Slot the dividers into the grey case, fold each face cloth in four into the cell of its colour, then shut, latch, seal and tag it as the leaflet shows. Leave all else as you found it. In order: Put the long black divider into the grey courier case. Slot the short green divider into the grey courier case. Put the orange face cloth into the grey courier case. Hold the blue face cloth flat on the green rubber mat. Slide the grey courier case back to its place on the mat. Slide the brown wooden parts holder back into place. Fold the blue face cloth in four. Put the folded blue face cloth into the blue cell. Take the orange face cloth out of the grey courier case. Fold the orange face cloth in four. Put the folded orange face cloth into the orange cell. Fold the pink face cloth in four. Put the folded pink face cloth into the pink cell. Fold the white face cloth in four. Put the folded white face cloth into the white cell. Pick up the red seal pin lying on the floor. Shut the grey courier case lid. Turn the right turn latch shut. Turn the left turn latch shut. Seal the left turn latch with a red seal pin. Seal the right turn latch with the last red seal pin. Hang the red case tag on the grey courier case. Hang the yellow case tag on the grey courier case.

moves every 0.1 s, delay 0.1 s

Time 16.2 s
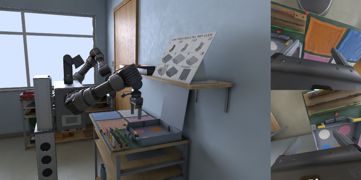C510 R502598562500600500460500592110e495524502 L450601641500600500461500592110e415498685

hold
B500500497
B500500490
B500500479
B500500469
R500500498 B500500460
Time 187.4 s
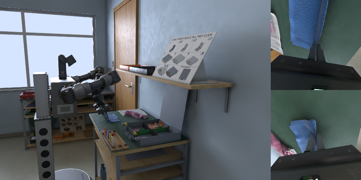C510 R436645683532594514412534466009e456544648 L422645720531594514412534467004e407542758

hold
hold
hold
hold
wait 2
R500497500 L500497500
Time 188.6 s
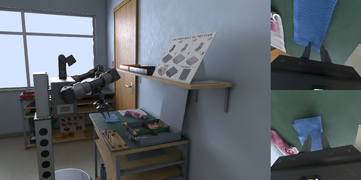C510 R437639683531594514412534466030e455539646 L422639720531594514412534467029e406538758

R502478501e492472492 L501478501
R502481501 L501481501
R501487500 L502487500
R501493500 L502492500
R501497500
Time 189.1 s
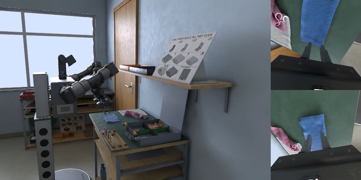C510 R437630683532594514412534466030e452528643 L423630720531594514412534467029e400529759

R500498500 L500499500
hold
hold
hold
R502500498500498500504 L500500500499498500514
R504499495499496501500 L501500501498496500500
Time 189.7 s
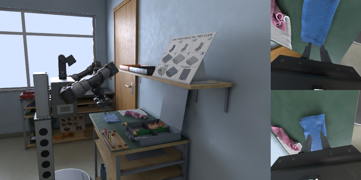C510 R438629683532594514413534466030e452527642 L423630720531594513412534466029e400529760

R509497489497492502500 L502500501497492501500
R513496484495489502500 L503499502496488501500
R517495479494486503500 L503499502495485502500
R519494477494483503500 L504499503494484502500
R520494476494482503500 L504499503494483502500e495499506
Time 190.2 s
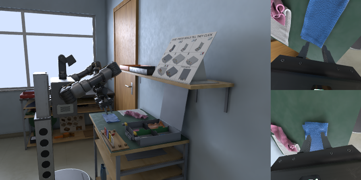C510 R444628675525596512419528448034e458526632 L424629721527596512420529448043e398529762

R520495476494483503500 L504500503494482502500e496500505
R519494476493482503500 L504500503494482502500e495499507
R518494477493482503500 L504500503494483502500
R516495478494483503500 L503500503494482502500
R514496479496483502500e505498471 L503501503494482502500
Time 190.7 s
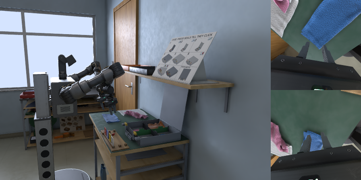C510 R454624662516598508441516420034e466526609 L426629723519598509442518420043e396530766

R513496480497483502500e503497472 L504503503495482502500
R511496482497484502500 L503504503495482503500
R510497482497484502500 L503504503495482503500
R510497482497483502500 L503503503495482502500
R510497482497483502500 L503503503496482502500
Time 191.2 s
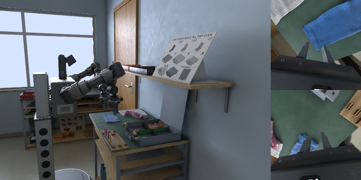C510 R460623652510599506467509406034e468526595 L428631725512599505471508405043e395533769

R510497482498483502500 L504504503496481503500
R510497482498484502500 L504504503495481503500
R510497481497484502500 L504504503495482502500
R510496482497483502500 L503503503495482502500
R510496482497483502500 L503503503496482503500
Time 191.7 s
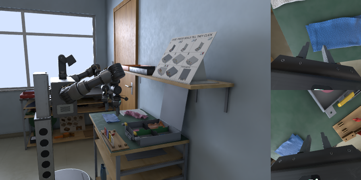C510 R465621644505600504494505400034e468526586 L430633726508600500500500400043e394536771

R510497481497483502500e497497484 L504503503496482503500e498504504
R510498481497484502500e496497486 L504505502496482502500e499505505
R511497480498485502500e496498484 L503508502496484502500e498509506
R511497477498485502500 L502512502496487502500e500512505
R511498476499487501500 L502517501498492501500
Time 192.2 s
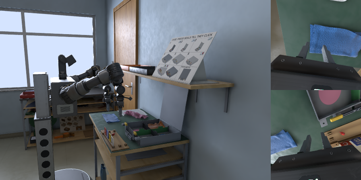C510 R471620634500600501523501403034e467526577 L431636727504600494531493405043e393540774

R511500476499490500500 L501519500
R508500481500494500500 L500516500
R505500488500496500500 L500511500
R502500495
hold
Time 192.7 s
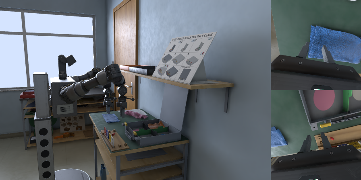C510 R475620624500600501536501407034e465527568 L432644728503600493536493407043e395546775

L500500500
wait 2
L500501500
L500502499
L500504497500500501500
L501505495
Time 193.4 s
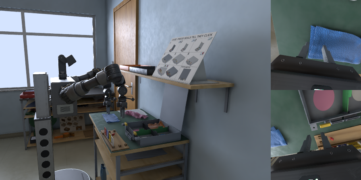C510 R475620624500600500536500407034e465527568 L432644727504600493536493407043e396547774

L501504496501500501500
L501502497
L500501499
hold
hold
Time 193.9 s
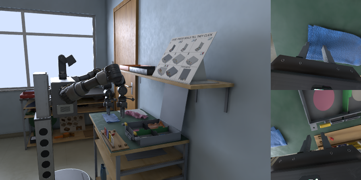C510 R475620624500600500536500407034e465527568 L432646726502600494536494407043e398548773

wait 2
L500501500
L500502500
L500503500
L500503499
L500503499
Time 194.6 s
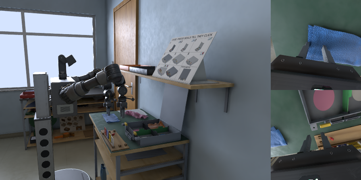C510 R475620624500600500536500407034e465527568 L432647726502600494536494407043e398548773

L500503500
L500503500
hold
L500503500
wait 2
L500503499500500500497
hold
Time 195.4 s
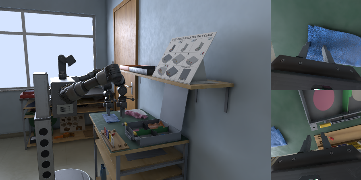C510 R475620624500600500536500407034e465527568 L432647726503600494536494407041e398549772

L500503498
L500503498499500500497
hold
L500503498499500500497
hold
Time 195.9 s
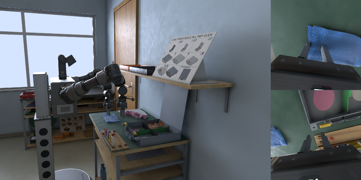C510 R475620624500600500536500407034e465527568 L433647725503600494536493407035e398549773

L501503498500500500497
hold
L501503498499500500497
hold
L500502498499500500497
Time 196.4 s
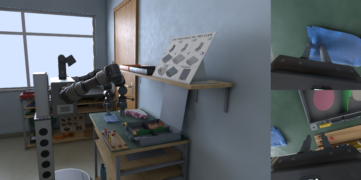C510 R475620624500600500536500407034e465527568 L433647725503600493536493407030e398549772

L501503497
L501503498500500500497
L501503498499500500500
L500503498499500500497
R500500500
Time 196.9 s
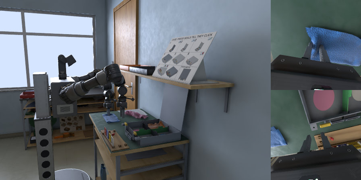C510 R475620624500600500536500407034e465527568 L433647724503600492536492407021e398550772

L500503498500500500497
hold
L500503498499500500497
L501503498
L500503499499500500497
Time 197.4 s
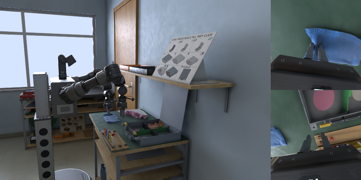C510 R475620624500600500536500407034e465527568 L433647723503600492537491407016e399550772

L501503498
L500503498500500500497
hold
L501503498
hold
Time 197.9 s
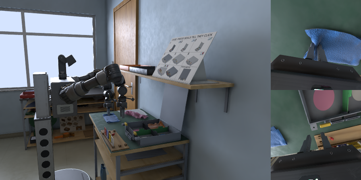C510 R475619624500600500536500407034e465527568 L434647723504600492537491407012e399550772

L501503497499500500500
hold
L501503497
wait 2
L501501497499501500497
L501498496500501500500
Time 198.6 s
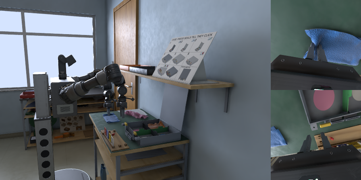C510 R475619624500600500536500407034e465527568 L434647723504600491537491408011e399550772

L502493496
L502488495501500500500
L502485494502500501497
L503483493503500501500
L504482492503501501500
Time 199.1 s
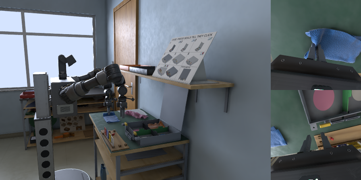C510 R475620624500600500536500407034e465527568 L435642720503600493536493407007e401545768

L504483490503500502500
L504484489504500502500
L504485488504500501500
L504487487504500501500
L505489486504500502500
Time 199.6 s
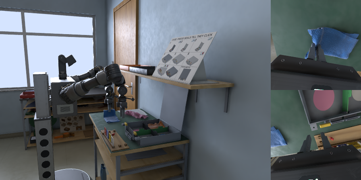C510 R475620624500600500536500407034e465527568 L437634715501600499536499407006e405538759

L506491484504500502500
L506492483504500502500
L506493483504500502500
L506493483505500502500
L506495483505500502500e510492470
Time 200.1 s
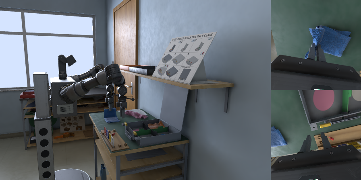C510 R475620624500600500536500407034e465527568 L440630707497600506536506407006e409535749

L506497482504500502500e508489468
L506501483504500501500e507490467
L506504483504500501500e507495468
L506506484504500501500
L507507483504500502500
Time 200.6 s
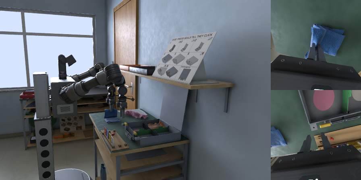C510 R475620624500600500536500407034e465527568 L443629698494599513536515408006e414531733

L506508483504500502500
L506509484504500502500
L505510485504500501500
L504512486504500501500
L504514487503500501500
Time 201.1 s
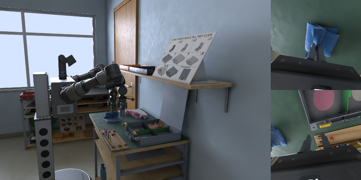C510 R475620624500600500536500407034e465527568 L446633690491598520535522409006e418536718

L504514489503500501500
L504513490503500501500
L503512491503500501500
L501508493
L501505496
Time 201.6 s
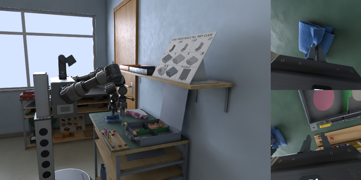C510 R475620624500600500536500407034e465527568 L449641683489596526534528410006e421543706

L500502499501500500500
L500501500
hold
hold
L500500500499500500523
